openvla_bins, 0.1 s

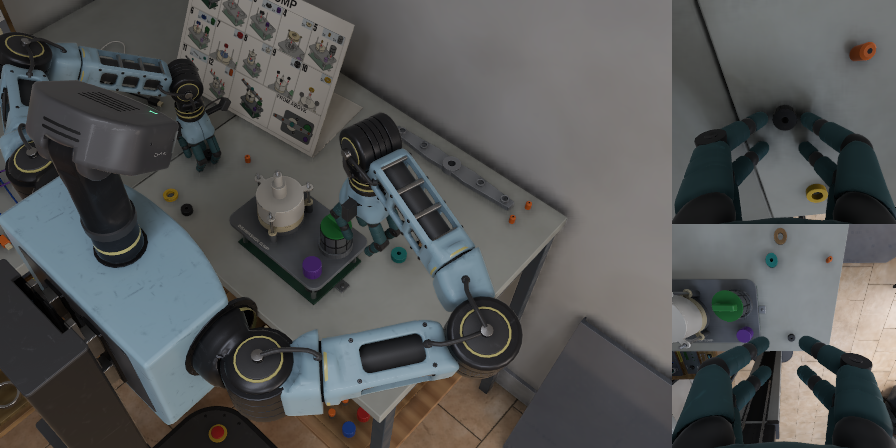R 49 17 1191, 1 59 81, 73 55 -40, 30, tips 18 -23 131, 19 23 131, -19 23 131, -19 -23 131. L -300 -151 1619, 0 59 81, 60 65 -48, 33, tips 19 25 131, 19 -24 131, -19 -25 131, -19 25 131. Base. Camera 1230, 0 -59 -81

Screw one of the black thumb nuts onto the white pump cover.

128 128 128 128 128 128 69 128 128 128 128 128 128 128 128 128 128 128 128 128 128 128 128 128 128 53 128 128 128 128 128 128 128 128 128 128 128 128 128 128 128
